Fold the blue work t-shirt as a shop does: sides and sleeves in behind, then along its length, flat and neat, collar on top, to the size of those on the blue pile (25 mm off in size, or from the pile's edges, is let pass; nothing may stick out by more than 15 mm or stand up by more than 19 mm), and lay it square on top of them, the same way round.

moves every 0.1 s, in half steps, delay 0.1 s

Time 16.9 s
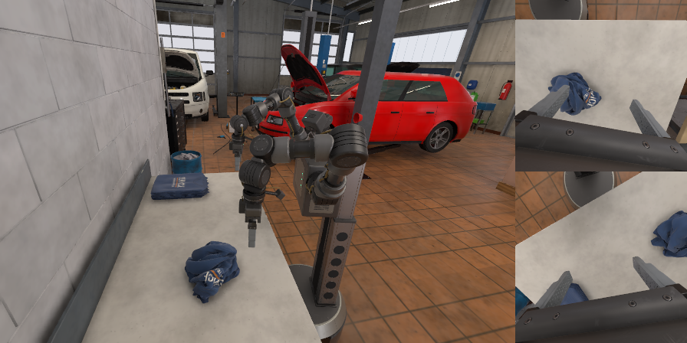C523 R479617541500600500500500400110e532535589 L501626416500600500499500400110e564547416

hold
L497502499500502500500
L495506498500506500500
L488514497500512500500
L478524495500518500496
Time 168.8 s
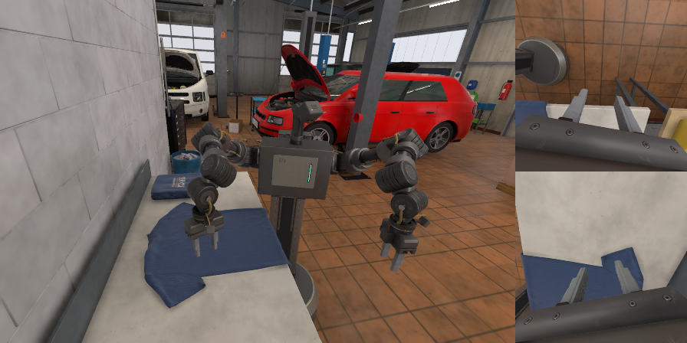C523 R463640408500600500417500445049e456564471 L607636400500600500497500400049e632557458

R480512492500528500500 L468506511500534500500
R483514493500528500500 L468506511500534500500
R483512493500526500500 L469506513500534500500
R482512491500526500500 L469506515500534500500e496502497
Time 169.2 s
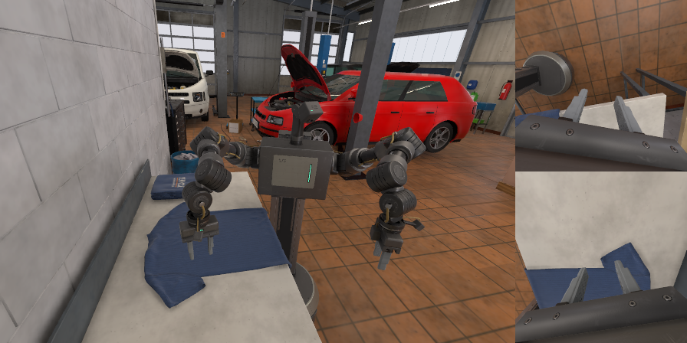C523 R459642406501600500408501462049e456567469 L601637403500600500473500404049e630556459

R483512493501526502500 L469508515500534500500
R483514493501528502500 L471510514500534500500
R483514493498526501500 L469510515501534502500
R482514495498526501500 L469508515500534500500
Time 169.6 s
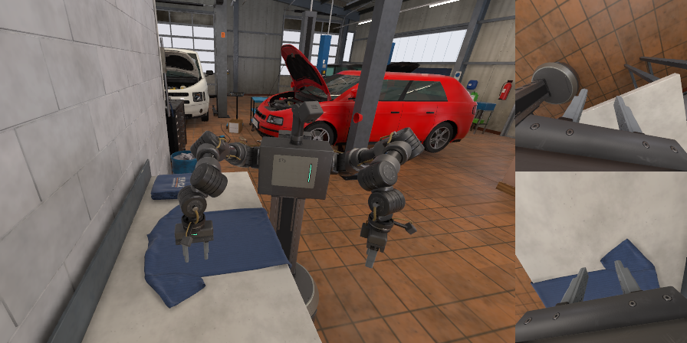C523 R456644405500600501402500478049e456570467 L595639405500600500454500411049e629556458

R482512495500526500500 L468508516500534500500
R485512496500528500500e502508495 L468508516500532500500
R484514495500528500500e499506498 L470510517500534500500e495510494
R485512496500526500500 L470510517500534500500
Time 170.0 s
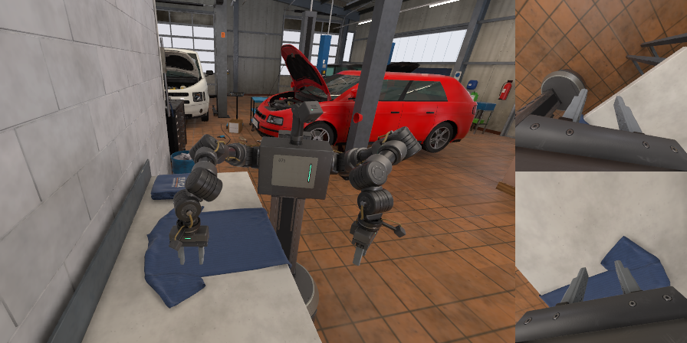C523 R452648404500600500400500499049e455573466 L588641409500600500432500427049e627556458

R483512497500526500500 L471512519500534500500
R483512497500526500500 L470510517500534500500
R483514497500528500500 L469510519500534500500
R484514499500528500500 L469510519500534500500
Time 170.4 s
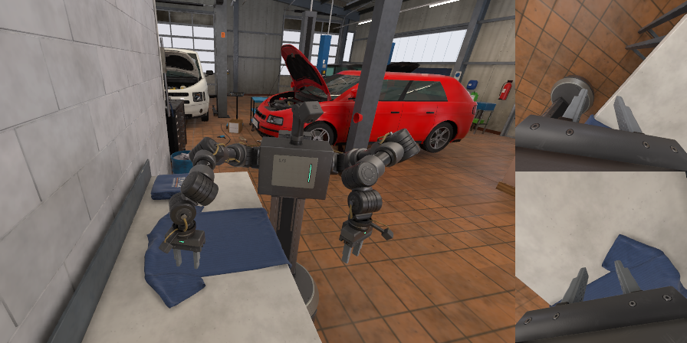C523 R448650403500600500402500518049e455576465 L582643412500600500416500446049e624557457

R485514501500528500500 L469510518501534502500
R486512498498526501500 L470510517501534502500
R486512498501526502500e495506503 L471510519500532500500
R485512501501524502500 L469512519500532500500
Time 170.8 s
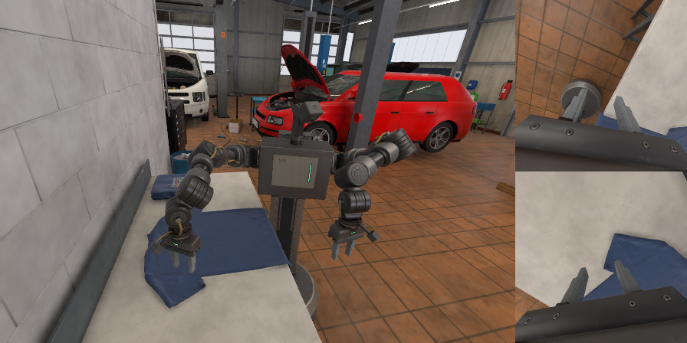C523 R445653403500600500407500537049e454579465 L576646416500600500406500467049e621557457

R486512503500522500500 L469512519500534500500
R487514502500520500500 L470512521500534500500
R485514501500520500500 L470512521500534500500
R485512501500520500500 L470514521500534500500
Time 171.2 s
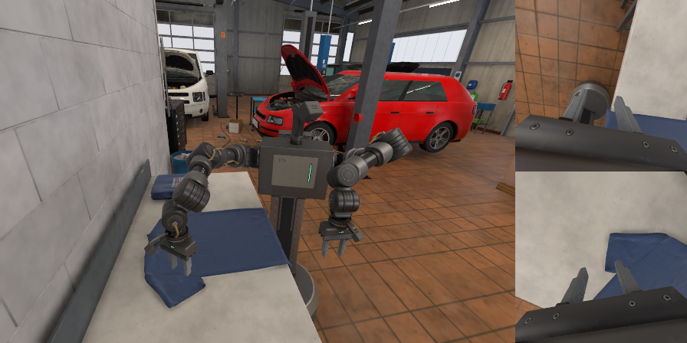C523 R442656403500600500413500550049e453581465 L570648420500600500400500490049e618557457

R486512503500520500500 L471516523500534500500
R488514503500520500500 L470516526500534500500
R486514503500520500500 L470516526500534500500e477496502
R486512503500520500500 L470516526500534500500
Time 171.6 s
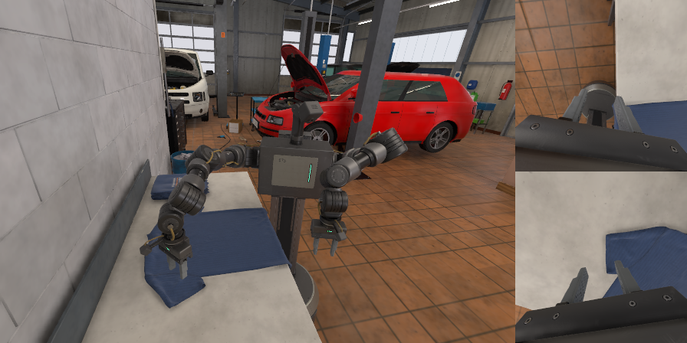C523 R440659403500600500421500562049e451583465 L564651425500600500401500515049e613557457

R486512503500520500500 L471516527500534500500
R487514504500520500500 L472518529500534500500
R488514503500518500500 L472520529500534500500
R487512504498518501500 L470520530500534500500
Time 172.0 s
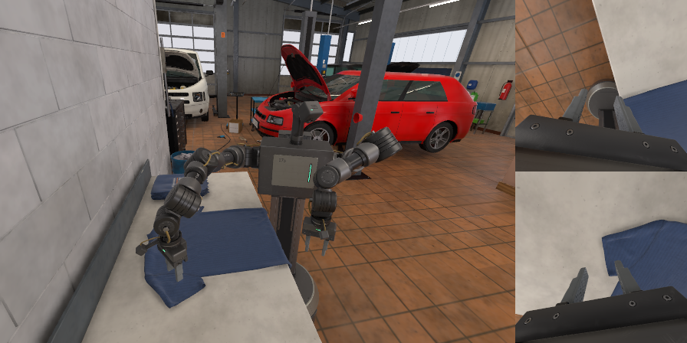C523 R437661404500600500431500572049e449586465 L558655431501600500408501538049e609557457

R487512504500520500500e487500506 L470520530501534502500
R487512504500520500500e489502505 L471520532500534500500
R488512503500520500500 L471520532500532500500
R489512505500520500500 L471522532500534500500
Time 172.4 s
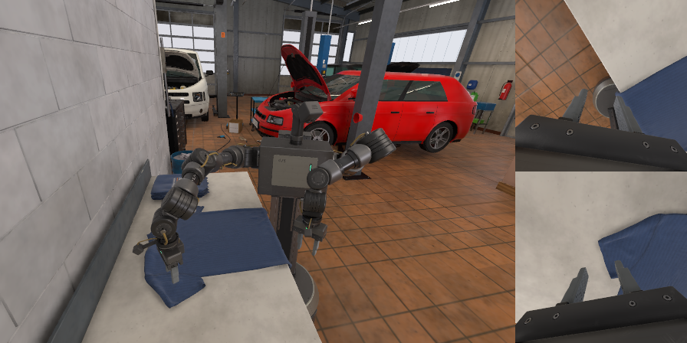C523 R434664405500600500442500581049e447587465 L552659437500600499419500559049e603558457

R487514506500520500500 L471522532500534500500
R487514506500518500500 L471522532500534500500
R487512506500518500500 L472522534500534500500
R488512508500520500500 L473524536500534500500e467504505
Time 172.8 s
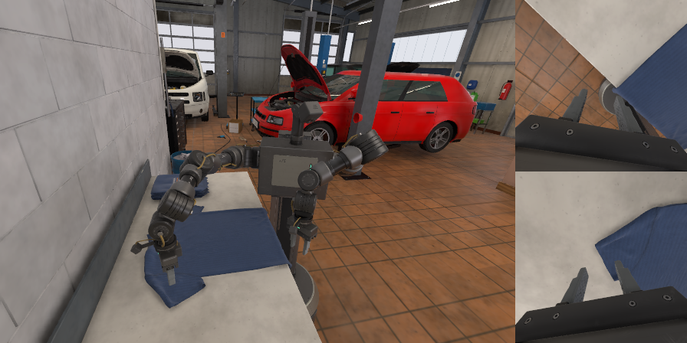C523 R432667406500600500453500588049e445589466 L546664443500600500436501577049e597560457

R488512508500520500500 L471524536500534500500e465504506
R488512508500520500500 L471524536500532500500e465506506
R488512508500520500500 L471524536500532500500e467508505
R491514509500520500500 L471526536501534502500
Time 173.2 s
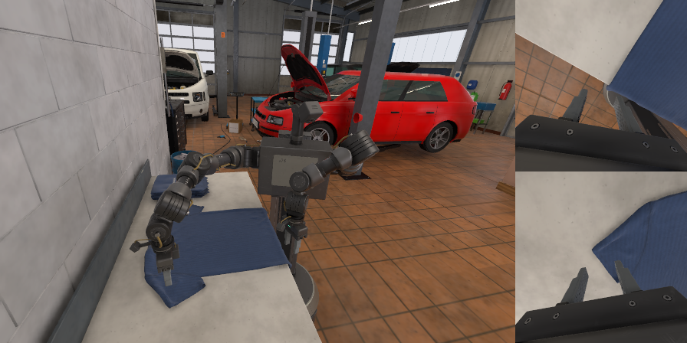C523 R429669407500600500465500594049e442590467 L541668450500600499453501588049e592560458

R489512510500518500500 L474526537502534499500
R491512509500516500500 L475522535500530500500e472520498
R492510506500516500500 L477518531500526500500e481526494
R494508505500512500500 L484514521500520500500
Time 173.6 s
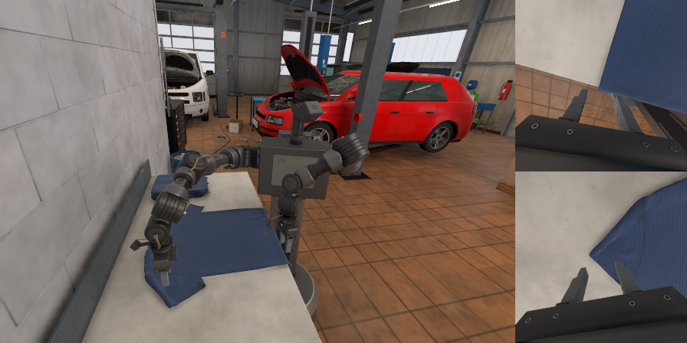C523 R427672409500600500478500598049e439593469 L535674458500600500476500597049e584565458

R497504504500506500500 L493510512500512500500
L496504506
hold
hold
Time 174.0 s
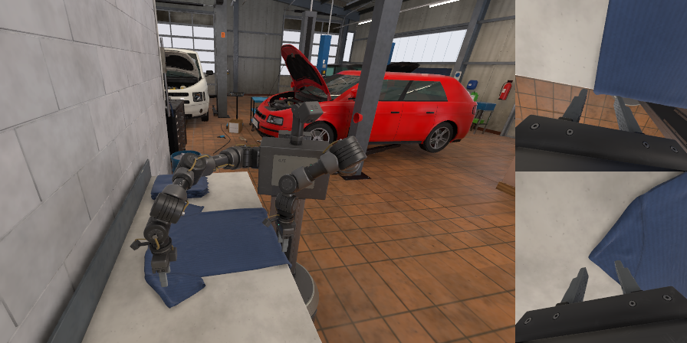C523 R427673409500600500481500598049e438593469 L533675459500600500481500598049e582566458

hold
R505508496 L502506499
R507520492 L504516498
R513538485 L505532496
R517552480501500502496 L506544495501498502497e501542479
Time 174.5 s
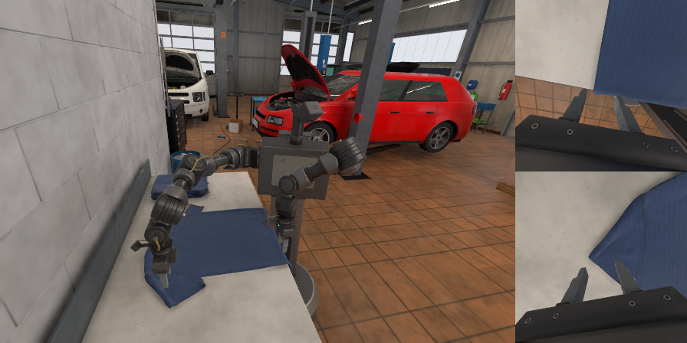C523 R428675408500600500481500598049e440596467 L534677459500600500481500598049e582569457

R520564477501498502500 L508554494e504550476
R520564477498498501497 L508556494500498500497e506556475
R514558484498498501500 L506552495500498500500e501554479
R507550492 L502546499e504554480
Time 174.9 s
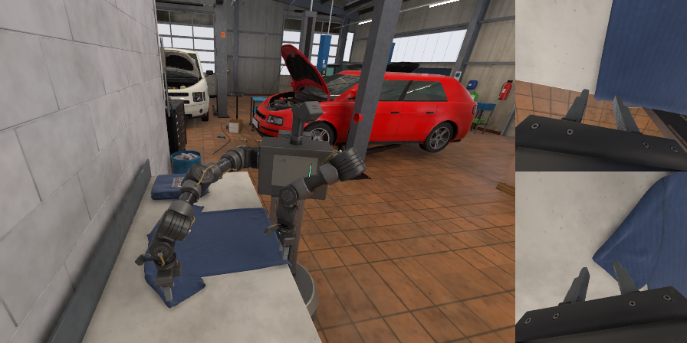C523 R431688404500600500480500598044e447606463 L535688458500600500480500598044e583580452

R502542495 L500538500500498500500e505550484
R501536497 L500534500e503544488
R502528499 L502528499
R500518500 L500520500
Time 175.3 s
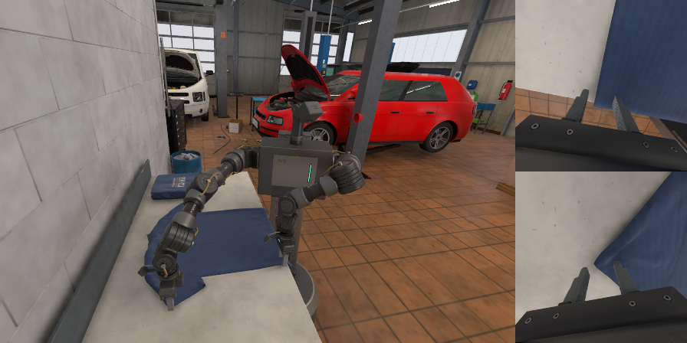C523 R432696403499600500479500598044e450611462 L535695458500600501479499598044e583587450

R500512500 L499514503
R498506501
R500502500 L500502500
hold
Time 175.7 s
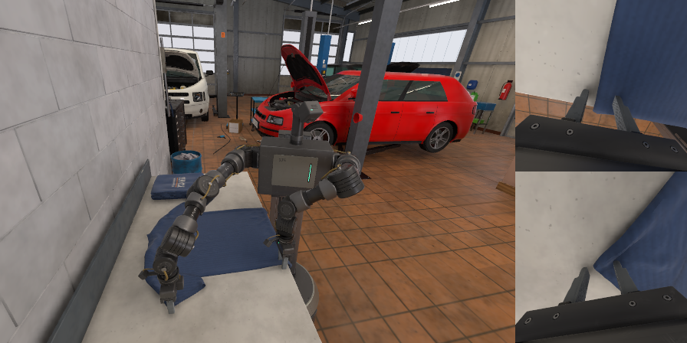C523 R432698403500600500480500598044e451613462 L535698458500600501479499598044e583590450

hold
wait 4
R500502500500498500500 L501502502
R501504502499498498493 L501502502498500501493
R499504503 L500502504
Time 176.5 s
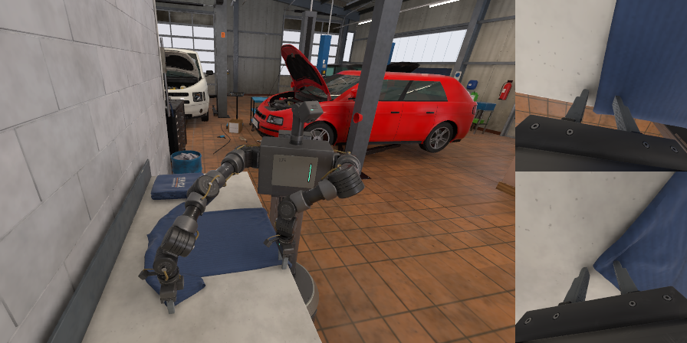C523 R432698403499600500479500598044e451613461 L535698458500600500479499598044e583590450

R498504505500500500486 L498502505499500498486
R496504506 L497502508
R497504508500500500490 L496502506500500500490
R497504508 L499502507500500500490
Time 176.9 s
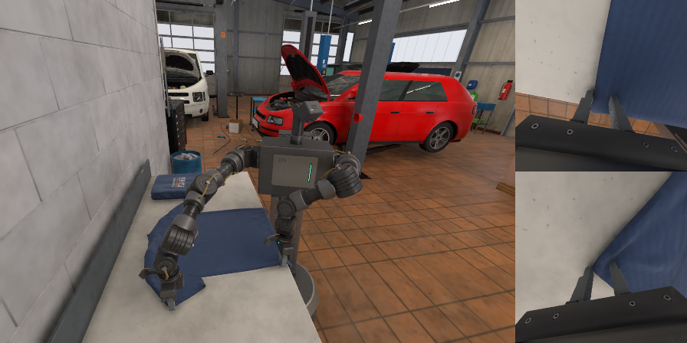C523 R432698405499600500479500598020e448612463 L535698460500600500479500598020e582590450

R499504507499500498495 L499502507500500500495
R497504508 L499502507
R497504508500500500496 L499502507500500500496
hold
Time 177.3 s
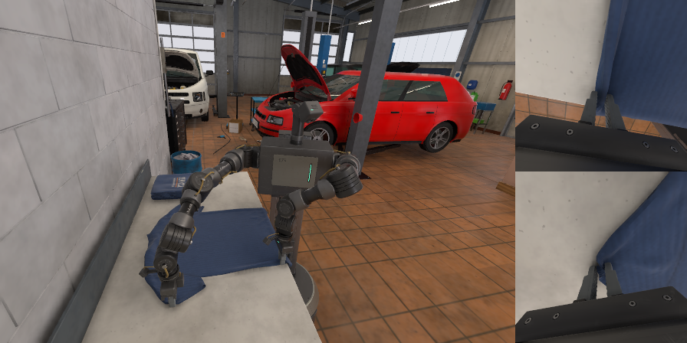C523 R431698406500600500479500598012e444610464 L535698461500600500479500598011e581590450

R498504505500500500494 L500502504500500500494
R499504507500500500494 L499502507500500500494
R499504507 L499502507
R498504505
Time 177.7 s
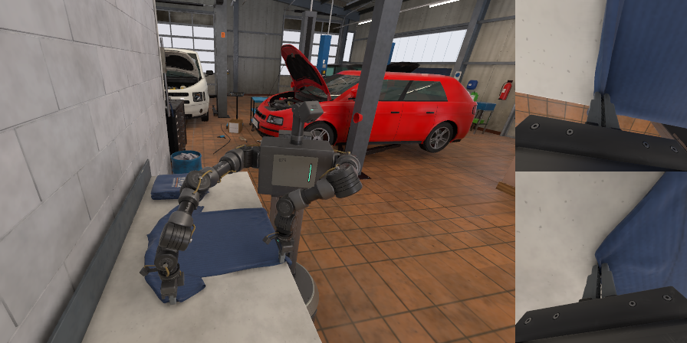C523 R431698407500600500479500598004e442610466 L534698462500600500479500598003e581590450

hold
L500502500
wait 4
R498496501499500498500 L500500500
R498488501 L500496500
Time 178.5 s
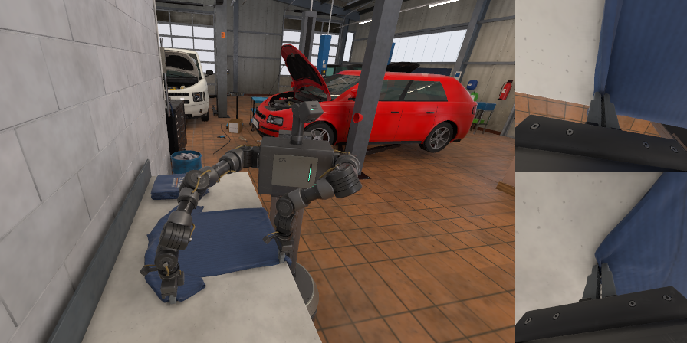C523 R431698408500600500479500598004e441609466 L534698462500600500479500598003e581590450

R497472504496500497500 L501490502
R497458508494500496500 L501482502499500503500
R496446515491500495500 L502478504500498504500
R497440517491500495500 L500476504500498504500
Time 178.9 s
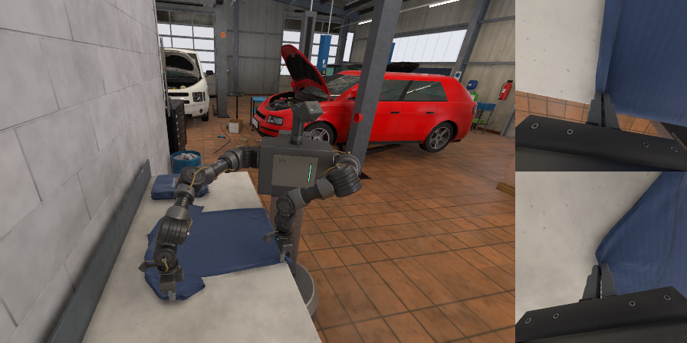C523 R431692409502600497479504598004e433604471 L534696463499600500479500598003e582588450

R496440520491500495500e446456544 L498476505500500504500
R495444522491500495500e448456548 L499478507
R494446528489500496500e444466554 L500478509498500505500
R492446533491500495500e446472558 L499478512
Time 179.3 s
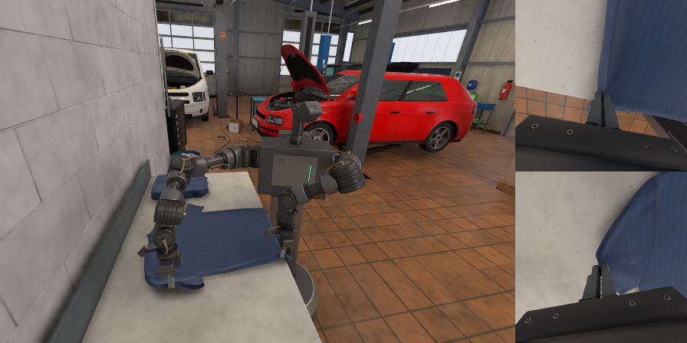C523 R430681413505599490479511597004e422595481 L534691464496600500479500598003e585584450

R491448540491500495500 L498480514500500504500
R492452544491500495500 L497482517499500503500
R492458546491498495500 L495482518500500504500
R490460547491498495500 L495484518500500504500
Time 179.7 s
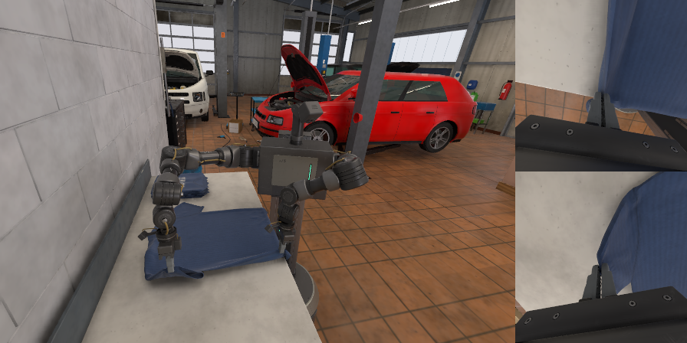C523 R428670421507598483479518596004e411591493 L534687467493600498478500598003e586581451

R489466550491500495500 L495486518500500504500
R490470552491500495500 L496488520499500503500
R489474554492500497500 L496490520499500503500
R487474555492500497500 L496490520499500503500
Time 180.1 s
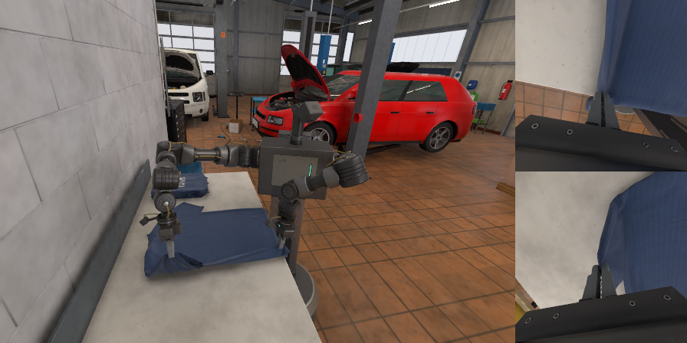C523 R426663431510597477479525595004e402591508 L533685470490600498479500598003e585580451

R488476557493500495500 L497490521500500504500
R489480559493498495500 L495490522498500505500
R487484560492498497500 L495494522
R487488560492500497500 L495496522499500503500
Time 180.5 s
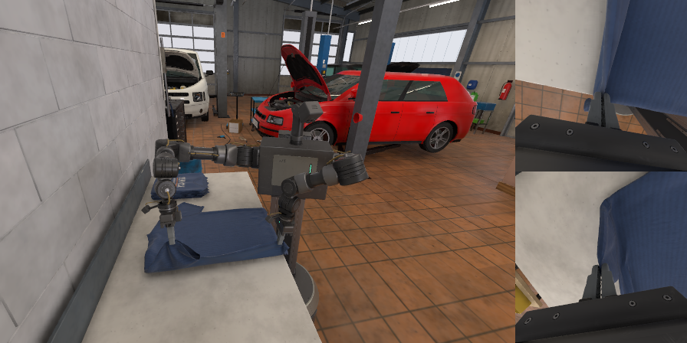C523 R423659443513595471480531593004e396594523 L532683475487599497479500598003e584579452

R487494560491500495500 L495498522500500504500
R487500560493500495500 L495498522500500504500
R490502561494498496500 L495500522500500504500
R490506561492498497500 L495502522
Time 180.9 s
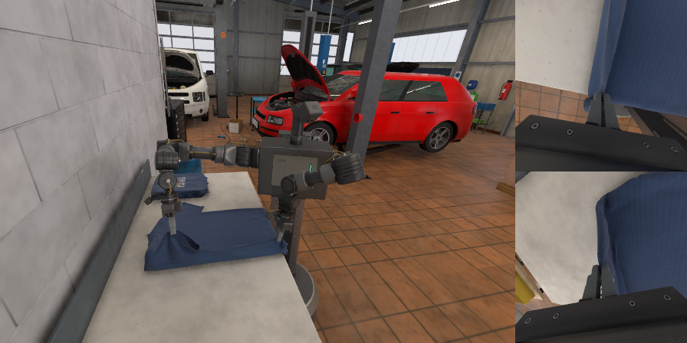C523 R420658454515593466481536591004e393598535 L531682479485599497479500598003e583579452

R488508562492498497500 L495504522499500503500e485498505
R485508561491500495500 L495502522499500503500e484496508
R487510560491500495500 L497502521498500505500
R488514557492500497500 L497504521
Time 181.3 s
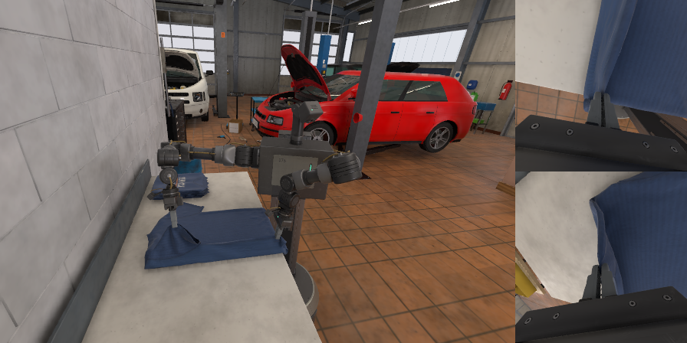C523 R417660468518590460481543588004e391608555 L530683484483598496478500598003e580579454

R491516554494498496500 L497506521500500504500
R491520554494498496500 L496508520500500504500
R491526554494500496500 L495510518
R490530552494500496500e518514573 L497510517499500503500
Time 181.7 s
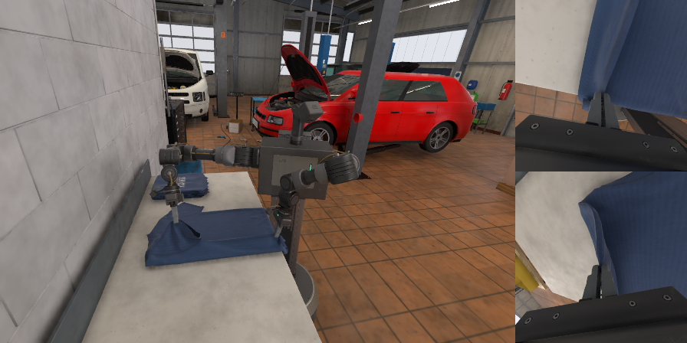C523 R415663479520587456481548586004e394615570 L529684488479598496478500598003e577581455

R489534550494500496500e521502574 L498512519498500505500
R490538547494498496500 L498514519
R492538542495498498500 L497516517500500504500
R492536537495500498500 L497514512
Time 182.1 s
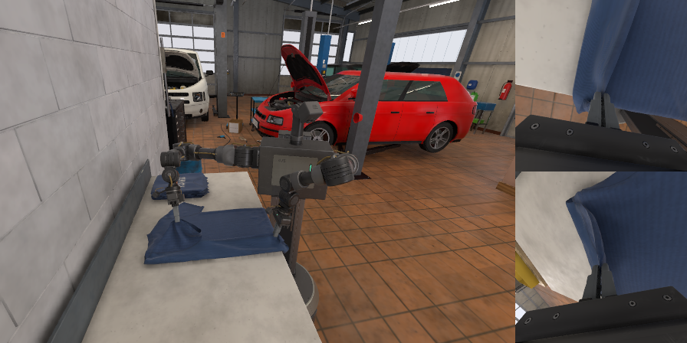C523 R413671489522585452482552583004e398616584 L528687491477597495478500598003e574583455

R494528528 L497510508499500503500
R496516515497500499500 L500506504
R501506506
R501502502
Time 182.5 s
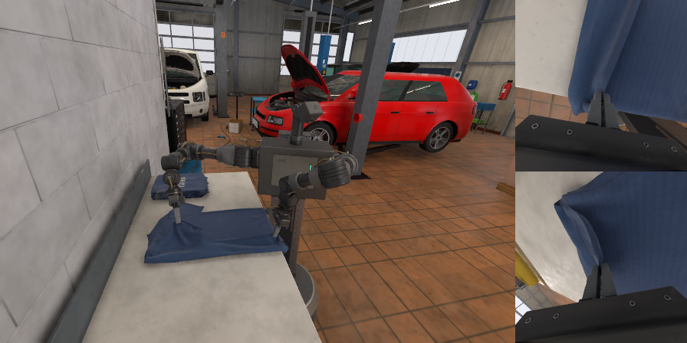C523 R412676494523583450482554582004e401618589 L528689493475597495478500598003e573585455

L500500500
hold
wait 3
R501502502 L501500502
R501508506 L500502504
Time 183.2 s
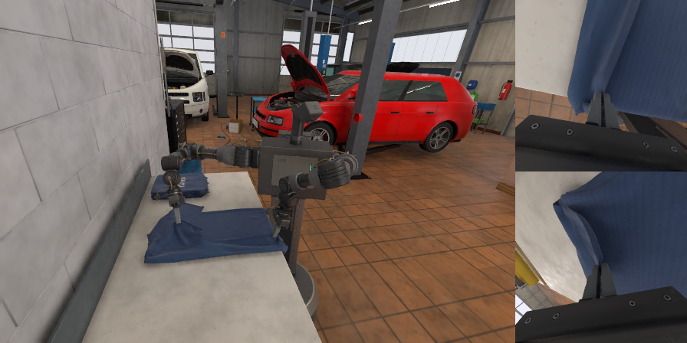C523 R412676494523584450482554582004e401618589 L528689493475597495478500598003e573585455

R499516512 L500504509499500503500
R497522517 L499506512e493518499
R497528521e511514519 L498508514499500503500e496528493
R497532521 L498510514500500504500e496532495
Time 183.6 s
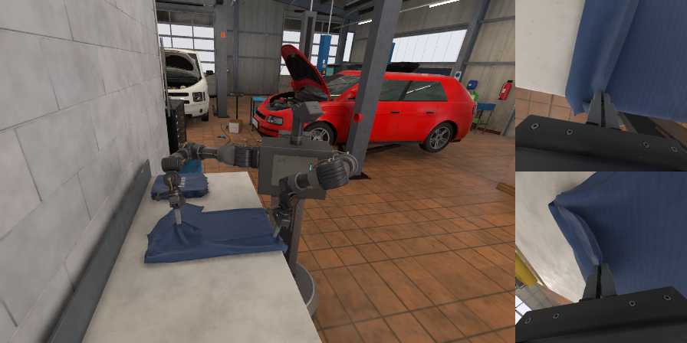C523 R411679496523583450482554582004e402619592 L527690495474596494478500598003e571588455

R498534519 L498512514498502505500e491526500
R497536517 L497512512e491520500
R498538514499500498500 L499514512499500503500e493522499
R499538512499498498500 L498514510e495528498
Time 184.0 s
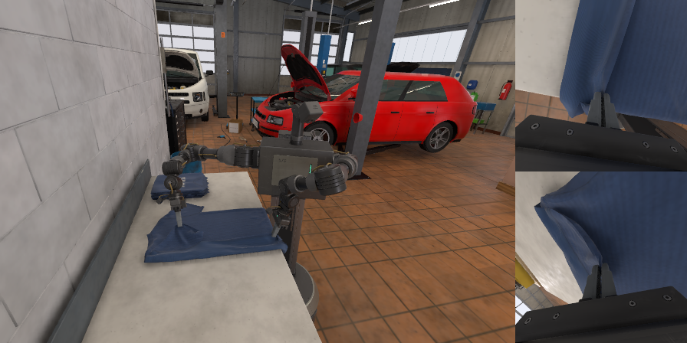C523 R411686500523583450482554582004e404621595 L527692497472596494479500598003e570592455

R498536510 L498516510499500503500e495534498
R499530507 L499514507e498536496
R498522505 L500510504
R499512503499500498500 L501506502
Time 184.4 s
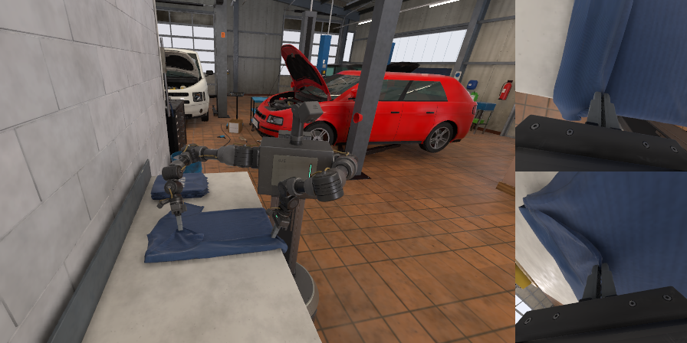C523 R411694502524583450482555582004e405623596 L526695499470595493479500598003e569600455

R501506502
hold
hold
hold
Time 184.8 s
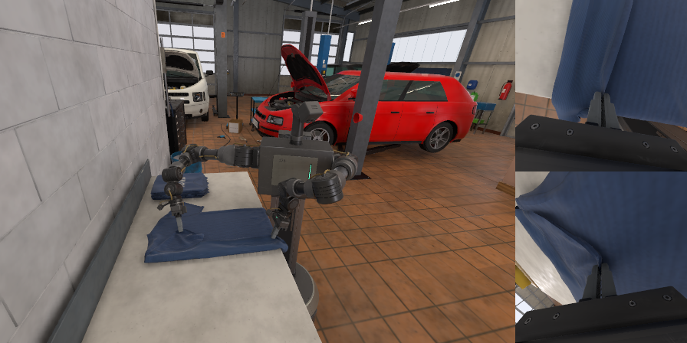C523 R411695502525583450482555582004e405624596 L526696499470595493479500598003e569600455

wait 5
L499500503
R501500502500500500505 L499500503501500502506e503516496
R499500503 L498500505e501518497
R498498505503500501512 L500500504500500500511
R499498507 L499498507500500500500
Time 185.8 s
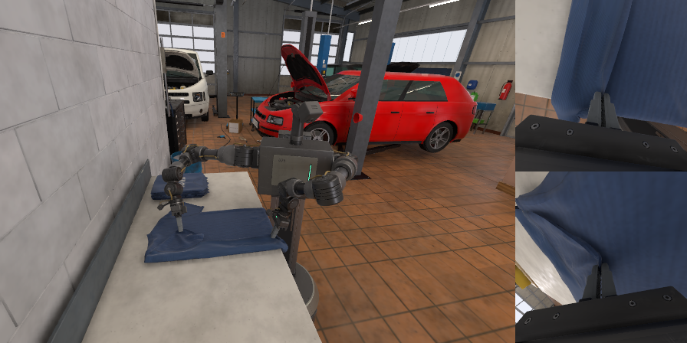C523 R410695502525583450482555582008e405624596 L526696500470595494479500598003e569602454

R500498509500500500508 L499498507500500500518
R498498510 L499498507
R498496510500500500506 L500498504501500502506
R498496510 L501496502
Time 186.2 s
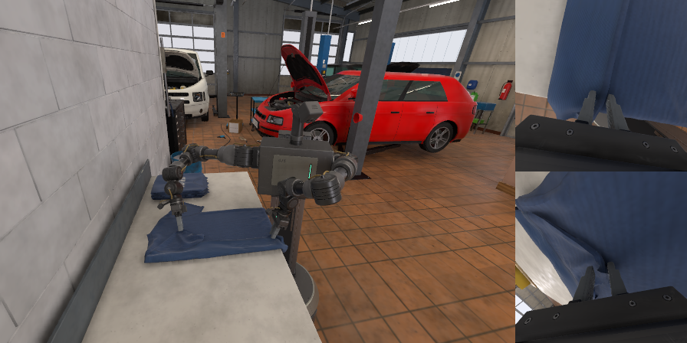C523 R410694504525583450482554582030e406623598 L526695501470595494479500598026e568602455

R498492510500498500505 L502492499500498500503
R499486512 L502482499
R498478514500500500504 L502474499500500500504
R497472512 L504466498
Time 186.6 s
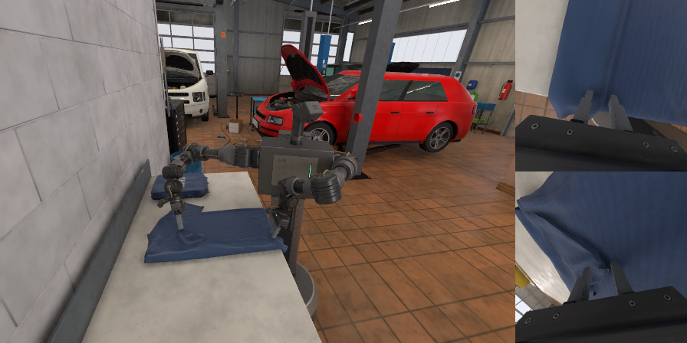C523 R410692506525583451482554582039e407622600 L526693501469595493478500598033e568599455

R500468509 L505464497
R500466500 L504462494499500498500
R503464492501502502500 L503464492500500496504
R506462475e491498487 L503464488502500495500
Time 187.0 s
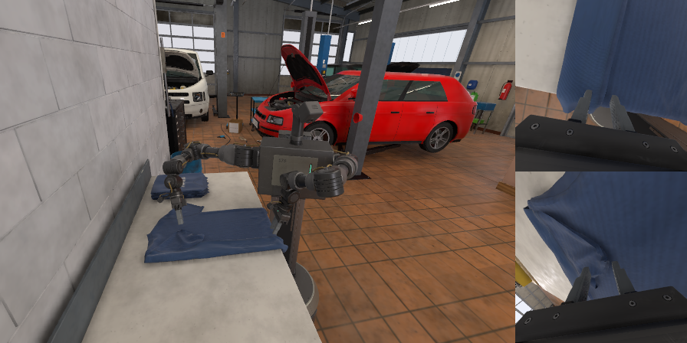C523 R409686507525583451482554582039e407619601 L527685500470595493479500598037e570591455

R510460462499502503503 L504464480502500495500
R515454444 L505462473502500495500
R518454433499500503504 L505460469502500495504
R522448418499502503500 L503458465502500495500
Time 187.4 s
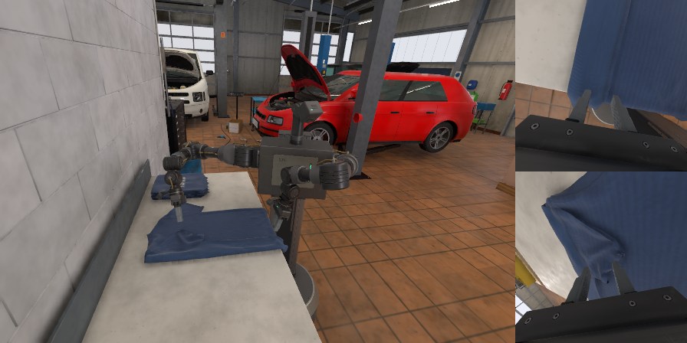C523 R411677499523583450482554582043e402617593 L528678496474596494479500598041e576584454

R523446411499502503500 L503458461502500495500
R525448410499502503500e462482405 L503462461502500495500
R524454417 L504464462502500495500
R518466438 L502474472500500496500
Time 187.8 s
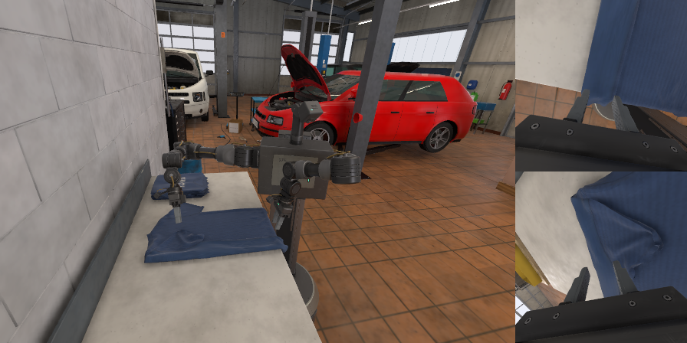C523 R416667481521584449482554582043e395613575 L528670489477597496479499598041e584578452

R510478462 L500484482499500498503
R505488482 L499492494
hold
hold
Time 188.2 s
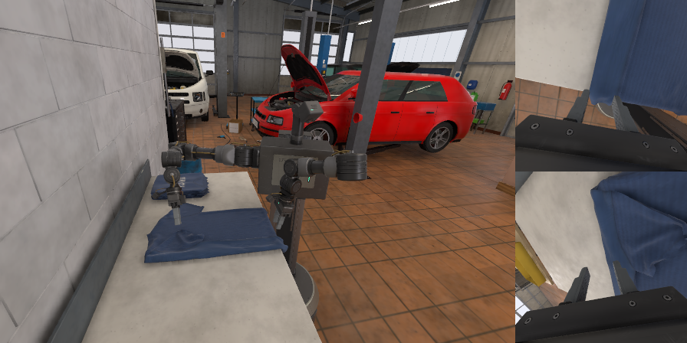C523 R418663474520584449482554582043e393611569 L528666485479598496479500598045e586576452

hold
R500500500501500502500
hold
hold
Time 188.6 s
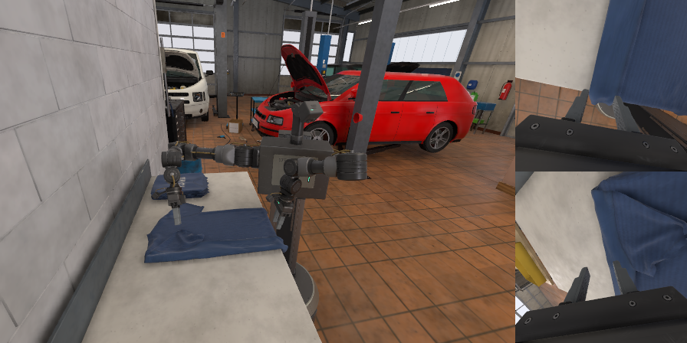C523 R418663474520584449482554582043e393611569 L528666485479598496479500598044e586576452

hold
R505498491500498500500 L508498494501498497500
R512494479501496502500 L517494485503494496500
R524488457504492505500 L531486467504486494500
R532482438508488507500 L544482454503480492500
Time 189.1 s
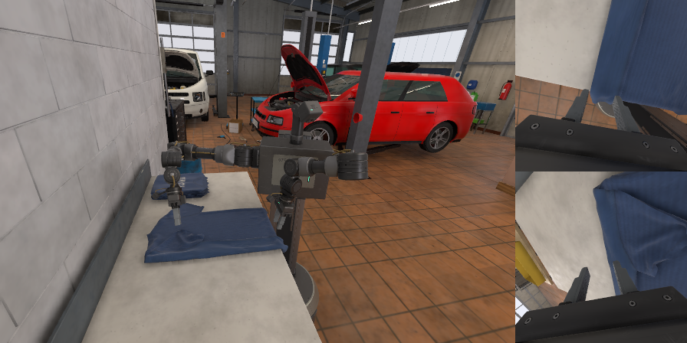C523 R419662471520584450480553582043e392609563 L530666484481598496476499597044e590575451

R541478420511482508500 L556476441504474489500
R545476411512480510500 L563474438505472488500
R547476415512480510500 L563474438506470486500e566474499
R547476423510480511500 L563478442506468486500e559476502
